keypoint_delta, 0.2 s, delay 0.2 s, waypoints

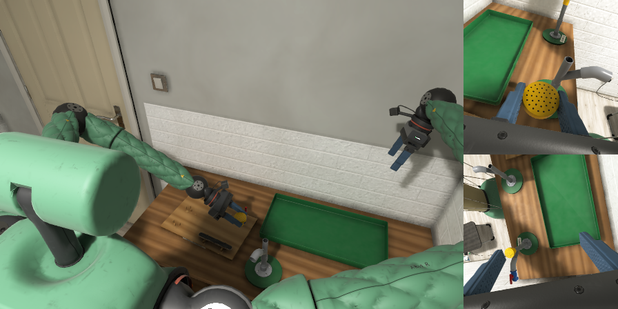R 518 607 782, -36 93 -6, 37 20 91, 110. L 17 879 778, 80 53 -29, -35 1 -94, 46. Camera 1854, -1 59 80, 100 2 0

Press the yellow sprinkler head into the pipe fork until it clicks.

R500500500 L571470441484499485492499461
